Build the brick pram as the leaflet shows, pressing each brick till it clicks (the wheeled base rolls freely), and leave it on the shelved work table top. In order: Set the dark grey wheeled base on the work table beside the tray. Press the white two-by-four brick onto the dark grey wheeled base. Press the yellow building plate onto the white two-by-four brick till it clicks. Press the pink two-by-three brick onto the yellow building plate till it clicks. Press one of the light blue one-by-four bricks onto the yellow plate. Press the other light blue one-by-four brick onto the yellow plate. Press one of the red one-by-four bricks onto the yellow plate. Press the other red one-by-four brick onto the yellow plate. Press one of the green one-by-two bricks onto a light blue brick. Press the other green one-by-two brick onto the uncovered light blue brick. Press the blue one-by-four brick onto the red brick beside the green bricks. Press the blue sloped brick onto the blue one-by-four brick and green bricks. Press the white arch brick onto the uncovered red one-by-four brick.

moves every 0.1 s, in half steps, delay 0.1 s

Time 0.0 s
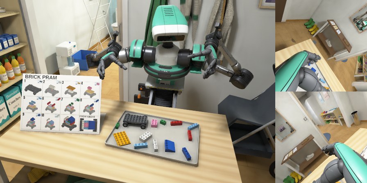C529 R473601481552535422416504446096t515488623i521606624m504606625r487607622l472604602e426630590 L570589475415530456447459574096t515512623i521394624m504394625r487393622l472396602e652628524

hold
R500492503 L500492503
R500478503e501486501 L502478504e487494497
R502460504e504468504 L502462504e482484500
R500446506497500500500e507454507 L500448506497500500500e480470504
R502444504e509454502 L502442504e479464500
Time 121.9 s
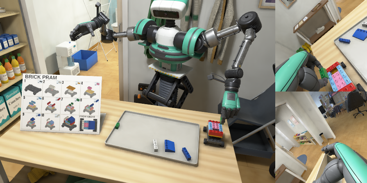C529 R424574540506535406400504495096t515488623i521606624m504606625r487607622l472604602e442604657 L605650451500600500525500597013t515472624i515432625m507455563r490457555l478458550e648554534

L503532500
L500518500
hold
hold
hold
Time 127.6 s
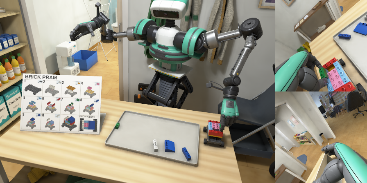C529 R424574540506535406400504495096t515488623i521606624m504606625r487607622l472604602e442604657 L605658451500600498525502597013t514472624i515432625m507455563r490457555l478458550e650560531

hold
hold
hold
L501506501t501478493i504523493
L503502503t500493499i501507499
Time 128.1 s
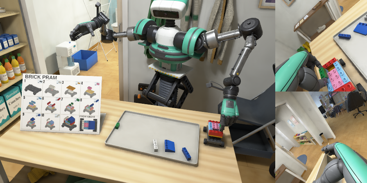C529 R424574540506535406400504495096t515488623i521606624m504606625r487607622l472604602e442604657 L605658451500600498525502597013t514472624i515432625m507455563r490457555l478458550e650560531

L503500503t500501500i500499500
Lt500501500i500499500
Lt500501500i500499500
L501500501t500502500i500498500
L501492501t500508500i500494500m500501502r500501502l500501501
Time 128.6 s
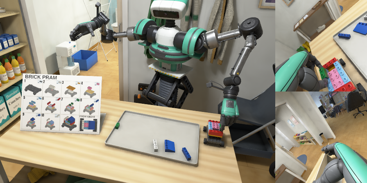C529 R424574540506535406400504495096t515488623i521606624m504606625r487607622l472604602e442604657 L605658451500600499525501597017t514475624i514429625m507455563r490457555l478458550e650559531

L499480501t500509500i500492500m500501506r500502504l500501503
L493466502i500495500r500503505l501502506
L480458504t501502500i501500500m500500506r500501506l500501504
L451474510500500503500m500500506l500500502
L421496513502500504500i500501500r500499503l500500502
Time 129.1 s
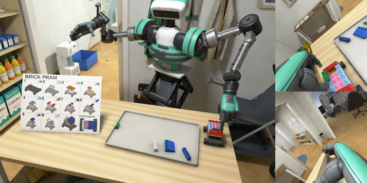C529 R424574540506535406400504495096t515488623i521606624m504606625r487607622l472604602e442604657 L601651452499600498525502597028t515483624i515423625m507456571r490459563l478460556e649556533

L402512517502500507500r500500502
L398516516502500507500r500500502
L395516519502500507500l501500502
L396514520r500501501
L396514520500498506500r500501501
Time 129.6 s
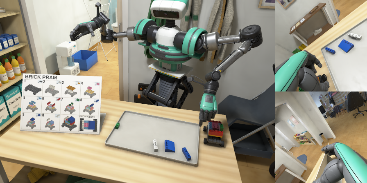C529 R424574540506535406400504495096t515488623i521606624m504606625r487607622l472604602e442604657 L577654456495600500525501597028t515483624i515424625m507456574r490459565l478460558e649567525

L398514519502498507500l500501501
L396514518502500507500
L396514518500500506500
L396516518500500506500
L395514519502500507500
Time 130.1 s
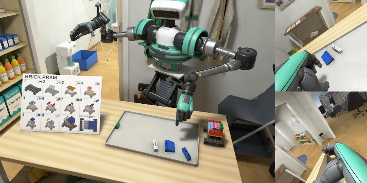C529 R424574540506535406400504495096t515488623i521606624m504606625r487607622l472604602e442604657 L550658461490599501524501597028t515483624i515424625m507456574r490460566l478461560e643593512

L395514519502500507500
L396516520502500507500
L396516520500500506500
L395516519500500506500
L395516519500500506500
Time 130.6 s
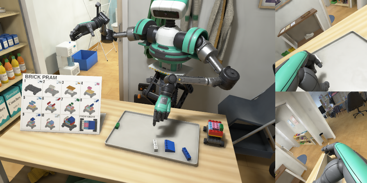C529 R424574540506535406400504495096t515488623i521606624m504606625r487607622l472604602e442604657 L523662465485599503524500597028t515483624i515424625m507456574r490460566l478461560e623620505

L396516520502500507500
L396514520502500507500
L398514519502498507500e408522504
L399514520500498506500
L405514517500500506500
